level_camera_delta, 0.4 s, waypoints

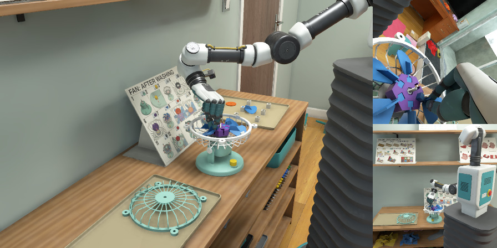R 75 462 1018, -5 95 -30, 71 -18 -68, 0, tips 16 41 124, 16 54 125, 7 46 63, -10 43 56, -22 42 51. Base. Camera 627, -1 41 91, 100 2 0

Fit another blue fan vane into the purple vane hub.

R501504502500507500500t502511496i502487495m500499501r500500500l500500500 B500500500
